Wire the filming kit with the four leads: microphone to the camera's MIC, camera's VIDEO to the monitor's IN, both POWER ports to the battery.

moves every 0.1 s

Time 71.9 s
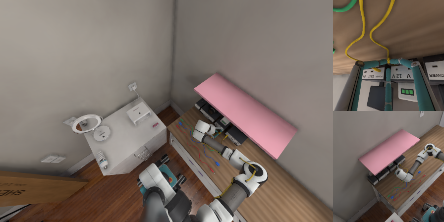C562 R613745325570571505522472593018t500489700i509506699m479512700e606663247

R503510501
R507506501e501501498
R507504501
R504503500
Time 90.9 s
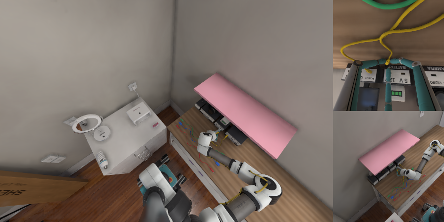C562 R611747326563569535481470593023t500485699i512507699m479512700e614661232

Ri502502500
Ri500500501
hold
Rt500499500
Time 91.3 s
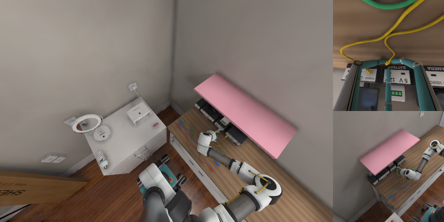C562 R611747326563569535481470593024t500485699i513509699m479512700e614661232

hold
hold
R498499501500505500500
R498499502501511500500
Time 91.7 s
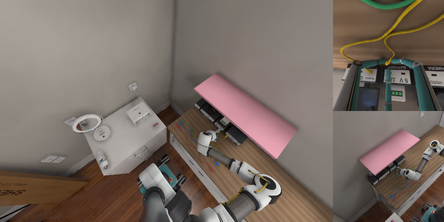C562 R611747326564569534483470594024t500484699i513508700m479512700e614661233

R498499503501515500500
R498499503501517501500
R499499503501516501500i501499500e490506519
R499499503501514500500
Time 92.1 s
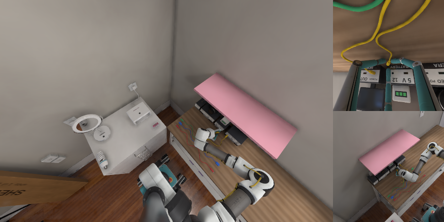C562 R611747326568570524498469595024t500484699i512508699m479512700e611664239

R499500502501509500500
R499502501i502500500
R499502500500502500500i503500501
Rt500500501
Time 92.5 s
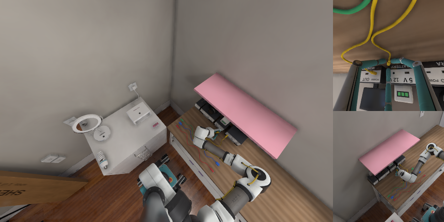C562 R612747326569569519506468594023t500485699i512507699m479512700e610664242

R499502500i504501502
Rt500500502i505501502
Rt500499501i506501502
Rt500498501i507501502
Rt500510498i489492496
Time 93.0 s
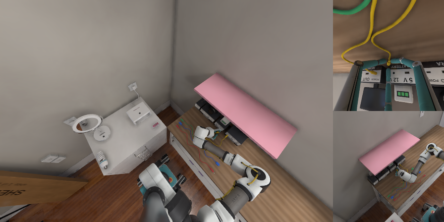C562 R612747326570569519506468595023t500486700i512508699m479512700e610665242

hold
Ri491493496
Ri494494497
hold
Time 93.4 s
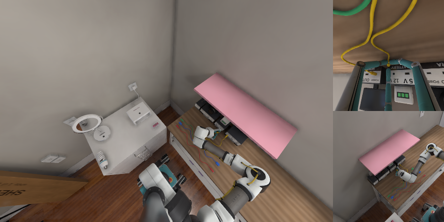C562 R612748326569569519506468595015t500492699i507505698m479512700e609665242

Ri495493497
hold
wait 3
R499497500
R499494500500499500500
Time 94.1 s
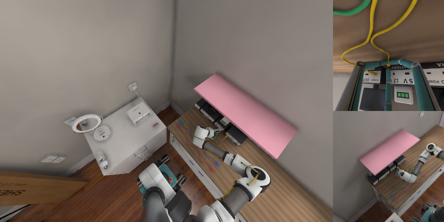C562 R611748326569569519506468595015t500492699i507505698m479512700e609665242

R497490497500494500500
R495488494500488499500
R495487490499482499500t500506498
R497488489499479499500t500507498e516483468
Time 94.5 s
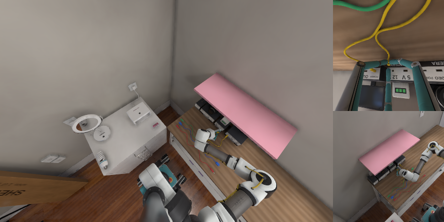C562 R610744324567569528493469595015t500492699i507505698m479512700e612662237

R500490489499479499500
R502492491499482499500t500507498
R503495493499486500500
R503497495499489500500
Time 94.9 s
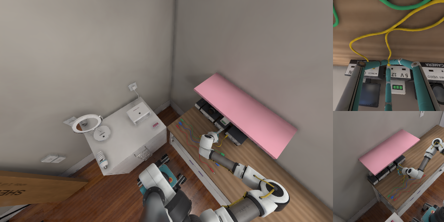C562 R611742323561569539475470592014t500493699i507505698m479512700e617657227

R502498498
hold
hold
hold
R497497505501501498500
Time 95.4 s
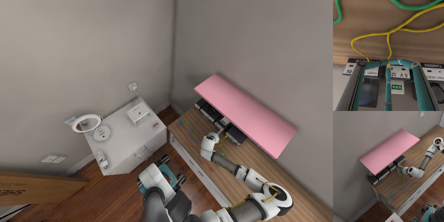C562 R611742322559569542471470591014t500493699i507506698m479512700e618656224

R496496510503502496500
R497496512503502495500
R499496511503501496500
R500497507
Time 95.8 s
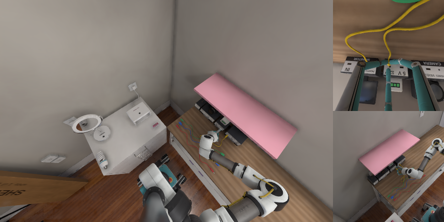C562 R611741326562566543471469590014t500493699i507505698m479512700e616658228

hold
hold
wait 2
R499498501
R500498502
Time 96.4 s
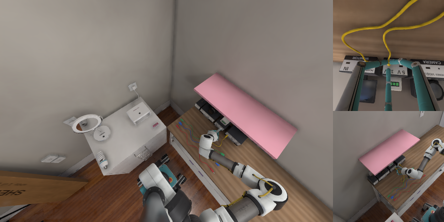C562 R611741326563565543471468590014t500493699i507505698m479512700e616658228

R502498504
R504498504
R503499504
Re499497501
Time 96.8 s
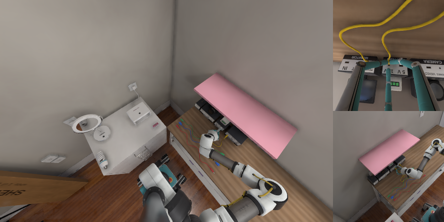C562 R612741328563565543471468590014t500493699i508505698m479512700e616658228

hold
hold
hold
R499499500
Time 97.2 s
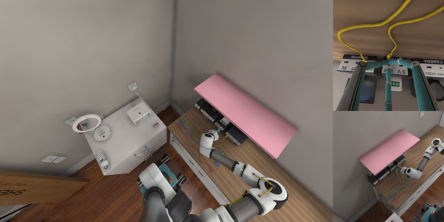C562 R613741328563565543471468590011t500496699i506503697m479512700e616658229

hold
hold
hold
hold
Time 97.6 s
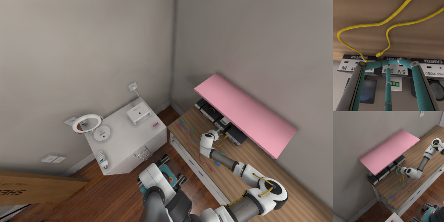C562 R613741328563565543471468590011t500496699i506503697m479512700e616658229

R499498499499505501500
R499496499499510502500
R499495499499516503500
R499494499499520504500
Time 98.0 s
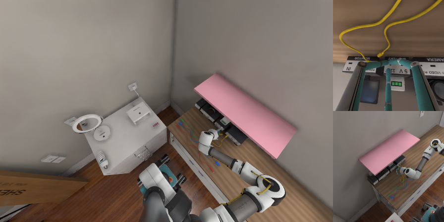C562 R613741328565566537479468592011t500496699i506503697m479512700e615658232

R499494498498522504500
R500494498498523505500e489502524
R499495498498523505500
R500495498498523505500
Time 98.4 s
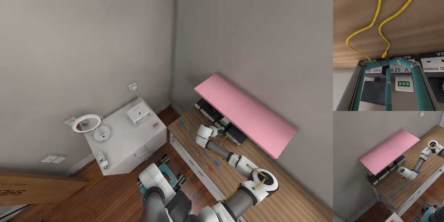C562 R614739325568571517508470595011t500496699i506503697m479512700e611659239

R500496498498523505500
R501496498498523505500
R500497498498521504500
R500497498499518503500
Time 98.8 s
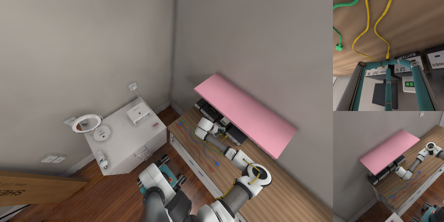C562 R614738323566575499532473591011t500496699i506503697m479512700e608660245

R500498499499514502500
R500499499499510502500
hold
hold
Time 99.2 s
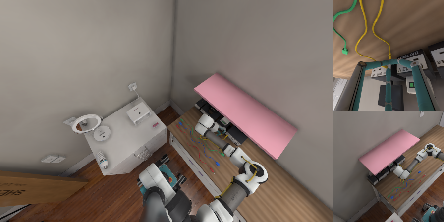C562 R614739322564576491543475587011t500496699i506503697m479512700e606662248

R499499500500501500500
hold
hold
Rt500493501i503503503
hold
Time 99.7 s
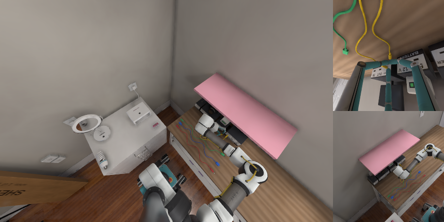C562 R615739322564576490543475587014t500492699i508504698m479512700e606662248

hold
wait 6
R499503500500499500500
R499509500501498500500e500502499
R499514500501497500500
